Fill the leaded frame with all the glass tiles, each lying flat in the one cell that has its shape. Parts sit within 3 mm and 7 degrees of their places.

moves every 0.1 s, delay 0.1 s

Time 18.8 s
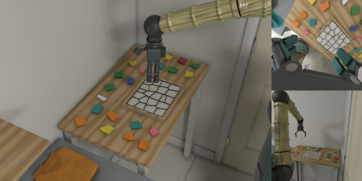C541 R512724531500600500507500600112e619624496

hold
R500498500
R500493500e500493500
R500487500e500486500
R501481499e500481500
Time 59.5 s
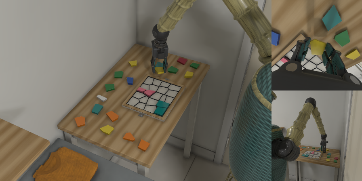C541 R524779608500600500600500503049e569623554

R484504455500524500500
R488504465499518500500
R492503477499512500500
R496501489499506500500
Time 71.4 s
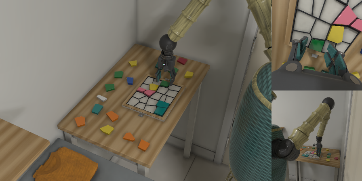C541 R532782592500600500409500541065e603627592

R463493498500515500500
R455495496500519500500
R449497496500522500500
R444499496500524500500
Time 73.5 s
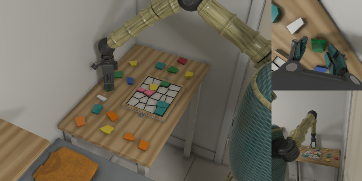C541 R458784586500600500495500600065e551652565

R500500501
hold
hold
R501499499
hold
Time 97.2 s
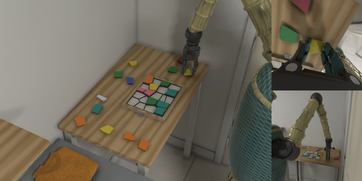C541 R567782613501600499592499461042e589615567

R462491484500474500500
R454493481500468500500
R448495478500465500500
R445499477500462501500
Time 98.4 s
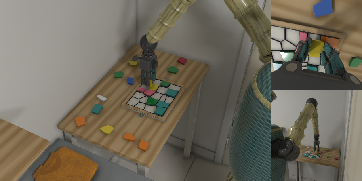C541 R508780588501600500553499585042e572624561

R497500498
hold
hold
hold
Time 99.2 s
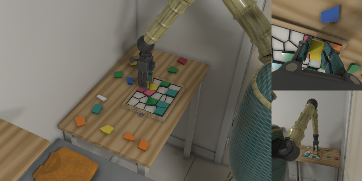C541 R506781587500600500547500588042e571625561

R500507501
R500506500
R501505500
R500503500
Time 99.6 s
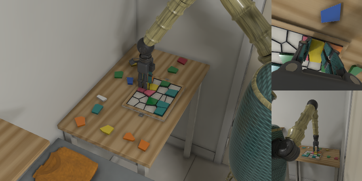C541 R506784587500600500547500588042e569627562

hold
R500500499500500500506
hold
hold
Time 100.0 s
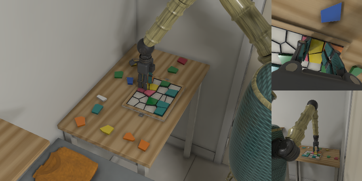C541 R506785587500600500547500588048e569627562

hold
hold
hold
R500495500
R499491501500500500519
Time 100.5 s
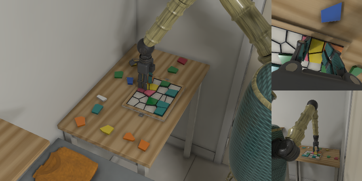C541 R506785587500600500547500588048e569627562

R492490506500497500500
R483492513500494500500
R472495522500491500500
R463499528500488500500
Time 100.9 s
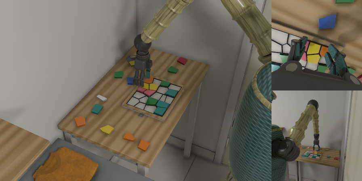C541 R500781591500600500542500591067e570627564

R458502532500486500500
R456504533500485500500
R457505533500485501500
R460506530500486501500
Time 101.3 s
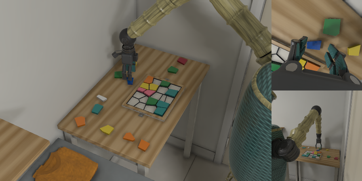C541 R482781605501600499521501598067e565640574

R469506524501489501500
R478504516501493501500
R489501508501496501500
hold
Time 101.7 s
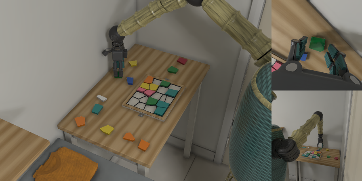C541 R469784615501600499507501600067e560654580

hold
hold
hold
R500504499
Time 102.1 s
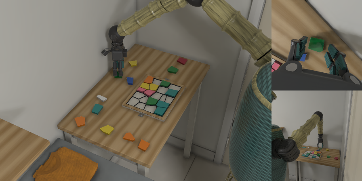C541 R469784615500600500506500600067e560654580

R500509499
R499510500
R499509500
R500505500
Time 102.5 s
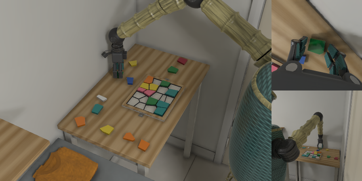C541 R469787615500600500506500600067e559656581

hold
R500500500
R500500500500500500486
hold
hold
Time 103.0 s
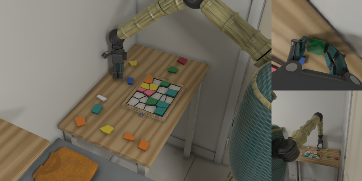C541 R469788615500600500506500600065e558657581

R500500499
hold
hold
R500491500
R501482499
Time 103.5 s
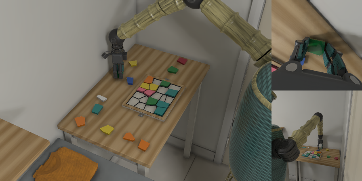C541 R469788615500600500506500600055e558657581

R508479495500502500500
R517482489500504500500
R527487484500506500500e517471495
R536490479500507500500
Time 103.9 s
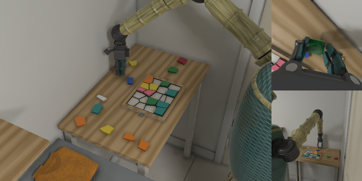C541 R474780612500600500510500599055e562649579

R544493474500509499500
R548495471500510499500
R552498469499511499500
R553501468499511500500
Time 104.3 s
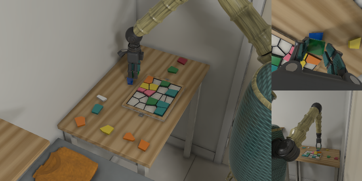C541 R494778601500600500524500597055e570634573

R553504469500511500500
R550504469500510499500
R545505472499509498500
R539505477499508499500
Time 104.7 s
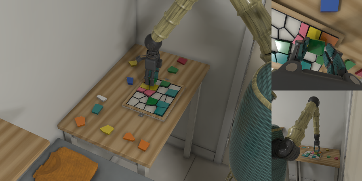C541 R517779587500600500539500592055e577621564

R530504483500507499500
R521503488500505499500
R510501492
R502500498
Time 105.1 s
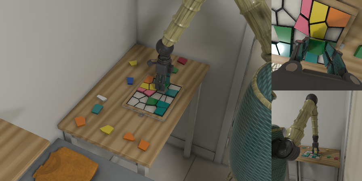C541 R529781580500600500548500588055e580616559

hold
R500500500
hold
hold
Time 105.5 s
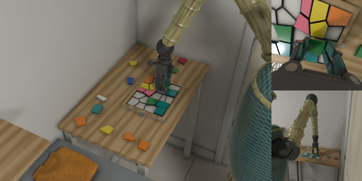C541 R529781580501600500548500588055e580616559

hold
R500503500
R501506499500499500500
R501507499
R500506500
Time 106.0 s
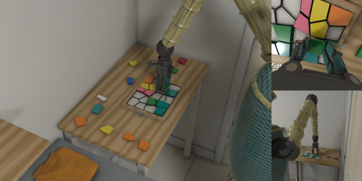C541 R529783580501600500547500588055e579617559

R500504500
R500503499
hold
R500500500500500501506
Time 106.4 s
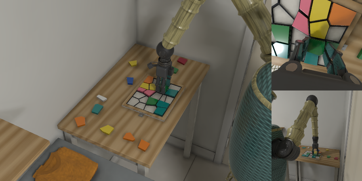C541 R529785580501600500547500588055e577619560

hold
R500500500500500500500
hold
hold
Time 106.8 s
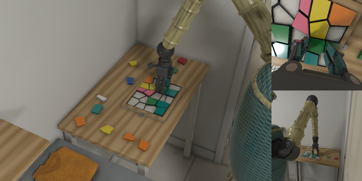C541 R529785580500600500547500588061e578619560

hold
hold
R500494499
R501489501500500500503
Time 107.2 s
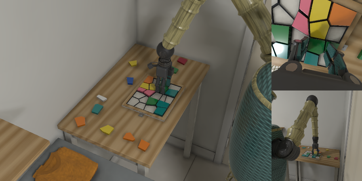C541 R529785580500600500547500588061e577619560

R505487508
R510489517
R516492529
R521495539500501500500
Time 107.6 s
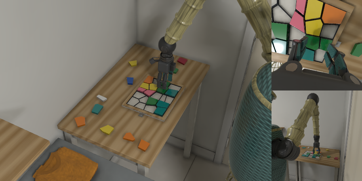C541 R532780586500600500547500588064e583616561

R525496546
R529497552
R530500555e531508535
R531503557500501499500
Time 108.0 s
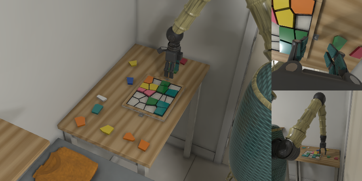C541 R544778607500600499547501588064e595616574

R531506556
R529507554
R526507548501501500500
R523507541
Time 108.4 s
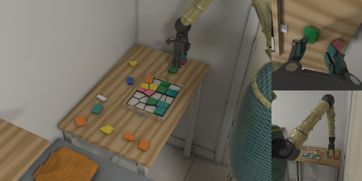C541 R557781631500600499548501588064e608622590

R517506531
R511504521
R506501511
hold
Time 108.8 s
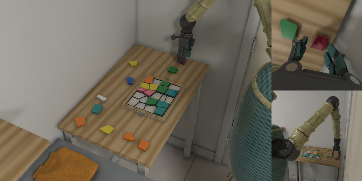C541 R564784644500600499549501587064e615627598

hold
hold
hold
hold
R499504499
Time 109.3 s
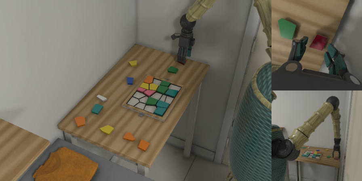C541 R564783644500600499549500587064e615627598

R498509499
R498510499
R500508500
R501505499
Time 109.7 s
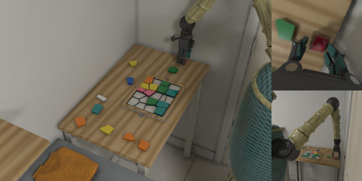C541 R563786644500600499549500587064e613629599

R500502499
hold
R500500500500500500485
hold
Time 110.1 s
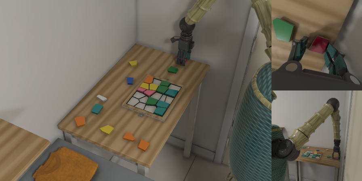C541 R563788644500600499549500587064e613630600

hold
hold
hold
hold
R500490499
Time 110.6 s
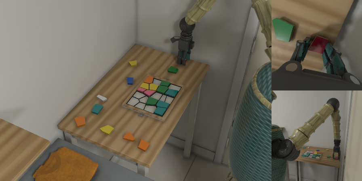C541 R563788644500600499549501587050e613630600

R499481498
R496479492501504500500
R491482485501509500500
R485486476500513500500
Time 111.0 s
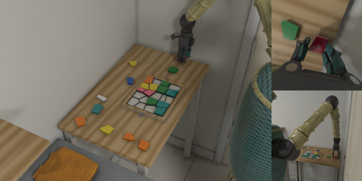C541 R562781642500600500553500585050e614626596

R481490468500517500500
R478493462500522500500e471487470
R474495456500525500500
R471497452500527500500
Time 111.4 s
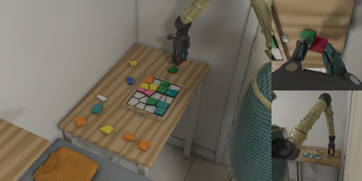C541 R555778630500600500572500570050e604619584

R470499448499529500500
R469499446499530500500
R468500446500531500500
R468501446500531500500
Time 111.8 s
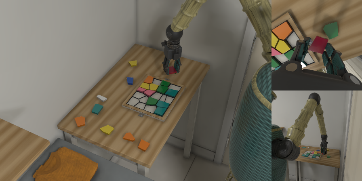C541 R540777604501600500596499527050e586615564

R469502447499530500500
R471504450499528501500
R475505457499524501500
R485503474499514500500
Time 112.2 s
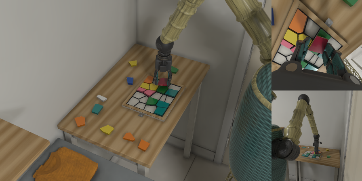C541 R527779582501600500598499482050e570616540

hold
R500500501
R501500501500500501500
hold
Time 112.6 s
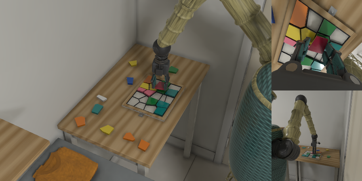C541 R525779578501600500597499474050e566617534

R499499499500500500500
hold
R499500499500501500500
R492502486500508500500
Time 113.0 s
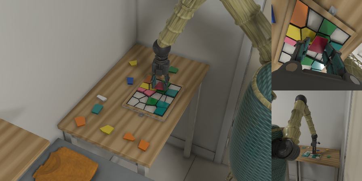C541 R525779577501600500597499474050e566617534

R485504474500514500500
R485504474500514500500e490505480
R489503481500511500500e496502492
R495501492e499500499
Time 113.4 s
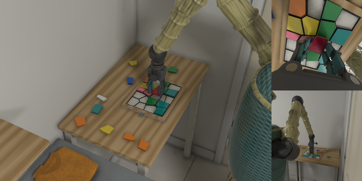C541 R519781568501600500590499457050e562619526

R499500498e501500501
Re501500502
hold
hold
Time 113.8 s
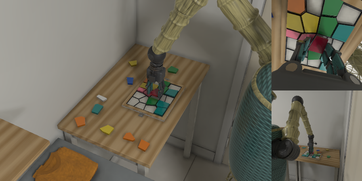C541 R518781567501600500589499455050e562619525

hold
R501503499500501500500
R501506499
R500507499
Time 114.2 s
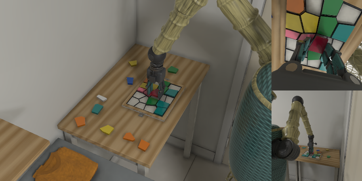C541 R519782567501600500589499454050e561619526

R499506500
R500504500
R500502500
hold
